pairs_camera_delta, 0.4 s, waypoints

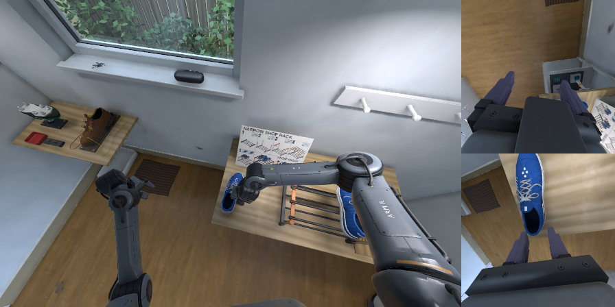R 37 222 774, -16 40 90, 94 33 2, 40. L -407 190 712, 0 45 89, 52 -76 38, 94. Base. Camera 1791, 0 -45 -89

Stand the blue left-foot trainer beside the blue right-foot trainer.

R: position x=-66 y=+23 z=+80 rotation rx=+0.7 ry=-2.1 rz=+1.1 | L: position x=+0 y=+0 z=+0
